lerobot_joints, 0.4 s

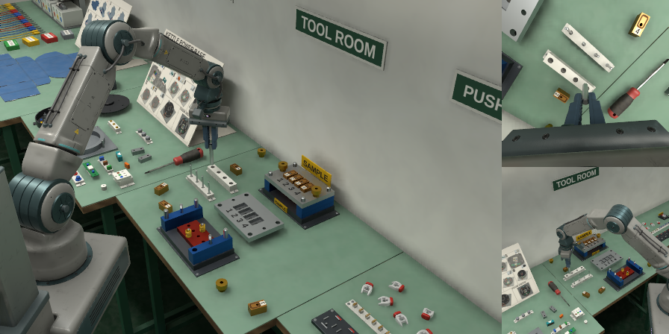R joints 12 44 -16 84 14 54 -31, 606 -225 113, 0 0 -100, 2 100 0, 11. Torso joints 511. Base. Camera -789 -606 943, 83 15 -53, 18 -98 0
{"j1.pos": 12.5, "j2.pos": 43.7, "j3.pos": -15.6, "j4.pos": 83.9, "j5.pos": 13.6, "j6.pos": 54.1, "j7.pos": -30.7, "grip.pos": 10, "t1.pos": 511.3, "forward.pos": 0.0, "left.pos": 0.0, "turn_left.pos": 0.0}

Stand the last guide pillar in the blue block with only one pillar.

{"j1.pos": 14.8, "j2.pos": 30.9, "j3.pos": -17.4, "j4.pos": 101.5, "j5.pos": 12.0, "j6.pos": 49.4, "j7.pos": -36.6, "grip.pos": 0, "t1.pos": 511.3, "forward.pos": -0.4, "left.pos": 0.0, "turn_left.pos": 0.0}
